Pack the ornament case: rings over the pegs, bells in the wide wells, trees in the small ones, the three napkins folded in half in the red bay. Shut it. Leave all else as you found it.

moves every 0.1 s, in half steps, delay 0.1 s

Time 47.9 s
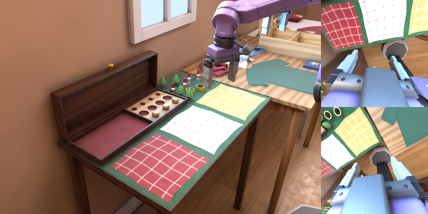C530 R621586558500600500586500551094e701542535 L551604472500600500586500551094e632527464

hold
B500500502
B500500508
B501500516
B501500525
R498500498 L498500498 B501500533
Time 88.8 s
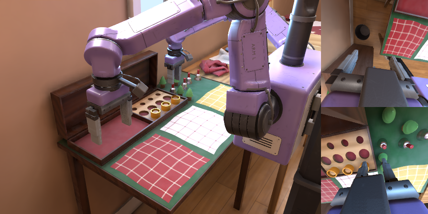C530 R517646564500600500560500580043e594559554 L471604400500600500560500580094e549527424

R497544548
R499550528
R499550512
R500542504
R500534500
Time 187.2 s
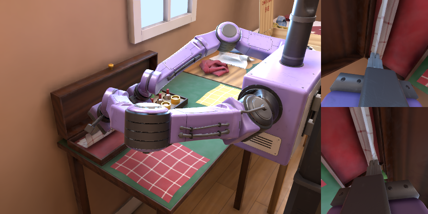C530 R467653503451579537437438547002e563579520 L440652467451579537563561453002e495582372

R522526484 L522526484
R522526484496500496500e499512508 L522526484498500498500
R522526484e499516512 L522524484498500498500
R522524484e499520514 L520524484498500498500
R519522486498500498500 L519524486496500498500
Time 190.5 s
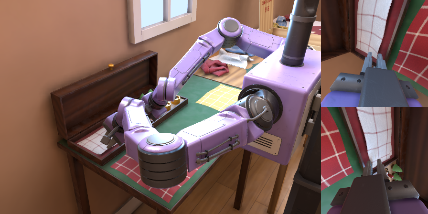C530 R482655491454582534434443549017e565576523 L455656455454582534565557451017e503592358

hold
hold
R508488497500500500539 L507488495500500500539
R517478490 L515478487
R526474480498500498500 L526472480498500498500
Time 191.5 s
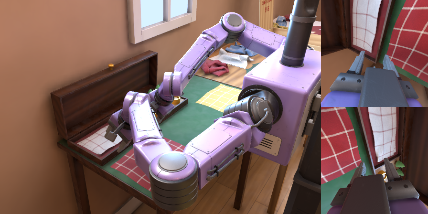C530 R491651483462588528429453553056e566572524 L464651447462588528571547447056e510601351

R577500435475500465500e499506508 L575500435475500467500
R575500433475500465500e497510506 L577500433475500465500
R570502438475500465500e495518508 L570502438473500465500
R561506446477500468500e495522508 L561506446473500467500
R553516455480500474500 L553518453477500472500
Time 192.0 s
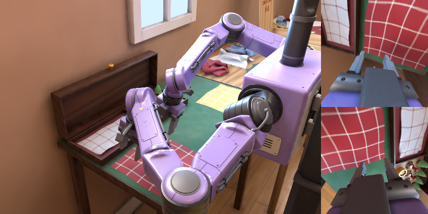C530 R506651471483598513422479559056e566573526 L478651435483598514578522441056e514606348

R544530462484500480500 L546530460484500478500
R533544471489500487500 L535544471489500487500
R522554480493500491500 L522552482493500491500
R511554491 L511554489
R504550496496500496500 L504550496496500496500
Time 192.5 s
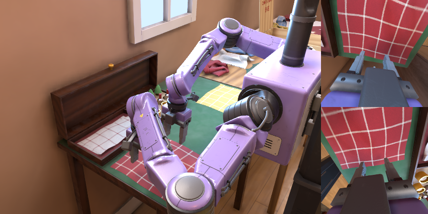C530 R515659463498600502420497560056e564579526 L488659427498600502580503440056e517608347

R502540498e494528501 L502542498
R502532500 L502532498498500498500
R502524500 L502524498
R502518500 L502516500
R500512500498500498500 L500512500
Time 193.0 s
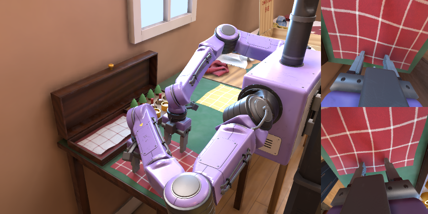C530 R515667463499600500420499560056e563583525 L488667427500600500580501440056e516608347

R500510500 L500510500
hold
hold
R500504500
hold
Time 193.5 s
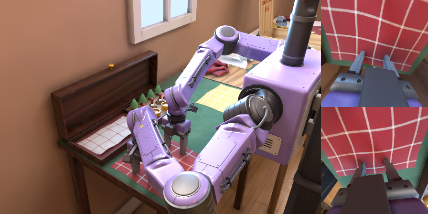C530 R515668463500600500420500560056e563584525 L488668427500600500580500440056e516608347

L500506500500500500500
hold
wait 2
R500504500500500500496 L500506500500500500496
hold
hold
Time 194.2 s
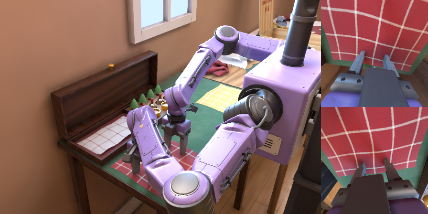C530 R515668463500600500420500560052e563584525 L488668427500600500580500440053e516607348

R500504500500500500496 L500506500500500498496
hold
R500504500500500500496 L500506500500500500496
hold
R500504500500500500496 L500506500500500500496
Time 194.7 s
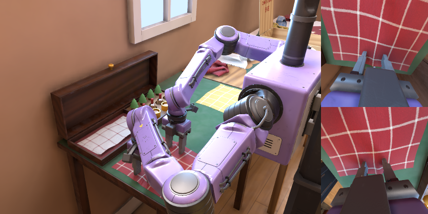C530 R516668462500600500420500560045e563584525 L488668427500600500580500439046e516607348

hold
R500504500500500500496 L500506500500498498496
hold
R498504502500500500496 L500506500500500500496
hold
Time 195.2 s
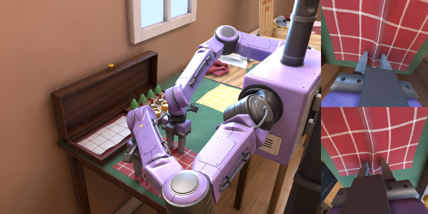C530 R516668462500600500420500560037e563584525 L488668427500600500580500440039e516607348

R498504502500500500496 L500506498500500500496
hold
R500504502500500500496 L498506500500500498496
hold
R500504500500500500496 L498506500500500500496
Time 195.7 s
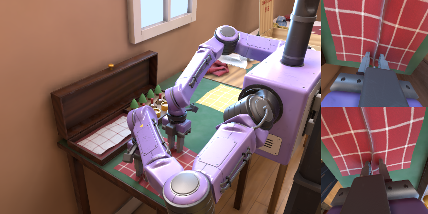C530 R516668462500600500420500560026e563584525 L488668427500600500580500440028e516607348

hold
R498504500500500500496 L500506498500500500496
hold
R498504502500500500496 L500506500500500500496
hold
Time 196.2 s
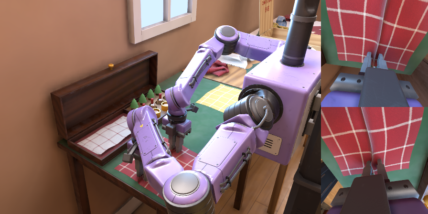C530 R516668462500600500420500560019e563584525 L488668427500600500580500439021e516607348

R498504502500500500496 L500506500500498500496
hold
R500504500500500500497 L498506500500500498496
hold
L498506500500500500497
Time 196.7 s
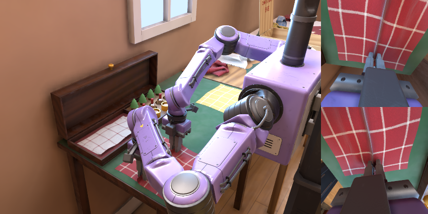C530 R516668462500600500420500560011e563584525 L488668427500600500580500440012e516607348

R500504502500500500497
L500506500500500500497
hold
hold
R500504502502500498497
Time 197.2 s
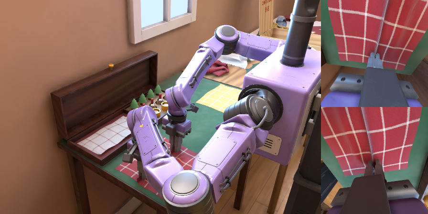C530 R516668462499600499420500560009e563584526 L488668427500600500580500440002e516607348

hold
hold
hold
hold
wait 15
R500506500500500500497 L500506500500500500497
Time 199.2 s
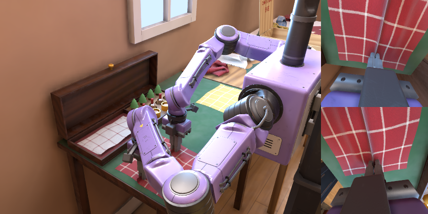C530 R516668462500600500420500560007e563584525 L488668427500600500580500440002e516607348

R500506500500500500504
hold
R500506500500500498504 L500504498500500498504
R500500502 L500498500
R500494502 L500492500
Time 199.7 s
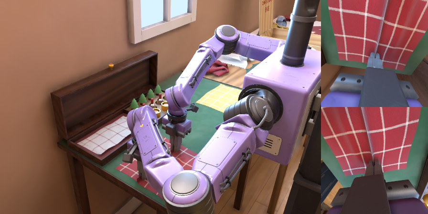C530 R516668462500600500420500560006e563584525 L488668427500600500580500439002e516607348

R500484502 L500482500
R500474502500500500504e504490504 L500472500
R502464500500500500504e505488507 L500462500
R500456500 L498456500
R500450502 L498448500
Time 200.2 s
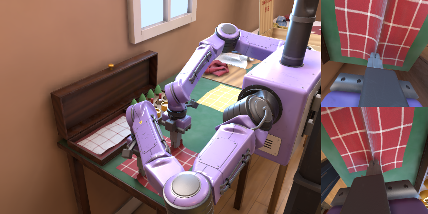C530 R516663463500600500420500560002e564582526 L488663427500600500580500440002e516608348

R498442502 L498442500
R500436502 L500436502
R500428502 L500430502
R500422502e512466503 L498424502
R496420504e512468503 L494420503
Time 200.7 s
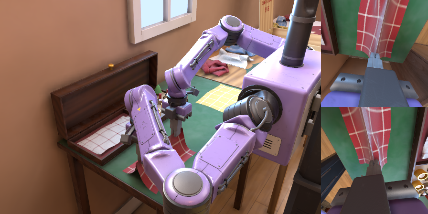C530 R515649463500600500420500560002e566575526 L488650427500600500580500440002e515606348

R485422513502500502500e512472503 L485422513502500502500
R471432525504500504500 L471430525503500506500
R454450540509500511500 L454450540509500511500
R441468551513500515500 L441468551512500517500
R432484558516500520500 L432484558516500520500
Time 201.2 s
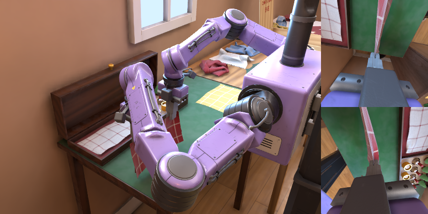C530 R508634469495600504420493560002e569568527 L481635433495600504580506440002e509596352

R430490560516500522500e500500500 L428490559516500522500
R430492560516500522500e498508502 L428494559516500522500
R430494562514500519500e496510502 L428494559516500522500
R430494562514500519500e496510500 L430494560516500522500
R430494560514500519500e494510497 L430494560516500520500
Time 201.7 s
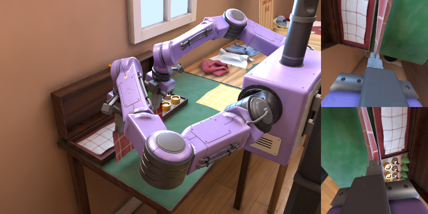C530 R493633481481597515423476558002e568569526 L466633445481597515577524442002e504588358

R432492558516500520500e494510495 L430494560516500520500
R432492558516500522500e494510495 L430494560516500522500
R434492558518500524500e494508495 L432494558518500524500
R435494554518500524500e496510496 L435494554518500524500
R439498550514500519500 L437496550516500522500
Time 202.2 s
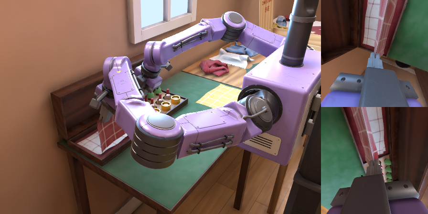C530 R478631494466590526428457554002e567571525 L451631458466591525573542446002e499583365

R443502547511500515500 L442502545512500517500
R448504543509500511500 L446506541509500513500
R450506539507500511500 L450508539507500509500
R454508536507500509500 L454510536507500509500
R459508532505500509500 L457510532507500509500
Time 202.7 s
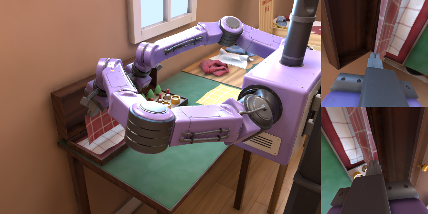C530 R468632502459586531432448551002e565575523 L441632466459586531569552449002e496580371

R461508530505500509500e489526489 L461510528507500509500
R465508527505500509500e491526491 L463508527505500509500
R467506525505500509500 L468508523505502509500
R472506521505500509500 L472506521505500509500
R476504518505500507500 L474506518
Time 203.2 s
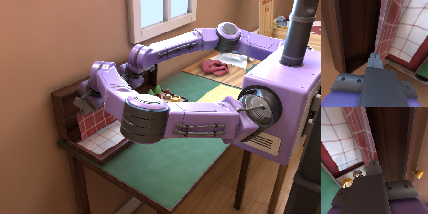C530 R459633509454581535435442549002e562581520 L432633473454581535565558451002e493579378

R480504516506500505500 L478506516504500504500
R483504514504500504500 L481504512504500504500
R485502513 L487502511
R491502507502500502500 L491502507
hold
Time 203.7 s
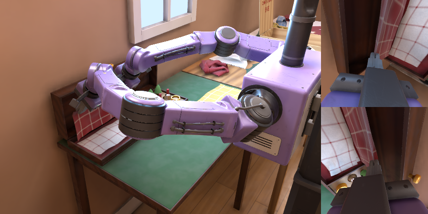C530 R455634511451579537437439548002e561583517 L428634476451579537563561452002e492579381

L500500500500500502500
hold
hold
hold
hold
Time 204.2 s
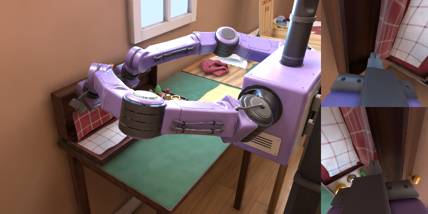C530 R455634511451579537437439547002e561583517 L428635476451579537563561452002e492579381

hold
hold
hold
hold
hold
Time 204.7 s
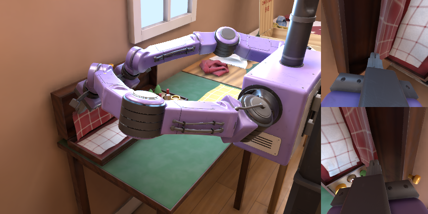C530 R455634511451579537437439547002e561583517 L428634476451579537563561452002e492579381

hold
hold
hold
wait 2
R500506502 L498506502
R498512502 L498512502
